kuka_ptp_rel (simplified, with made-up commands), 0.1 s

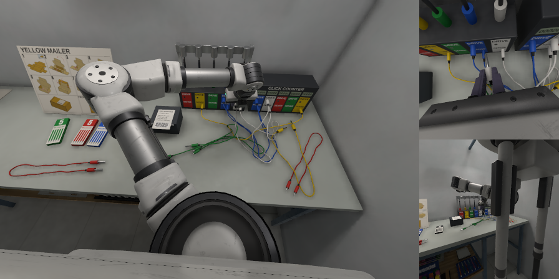R joints -47 106 94 117 108 74 95, 776 -73 124, 50 7 -87, 16 -99 1, 14. Torso joints 602. Base. Head 4 54. Camera 243 5 584, 59 4 -81, 6 -100 0

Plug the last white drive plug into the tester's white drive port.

PTP_REL {A1 0.28, A2 -1.06, A3 0.97, A4 -0.68, A5 0.93, A6 -1.89, A7 2.32}
GRIP(0.0)
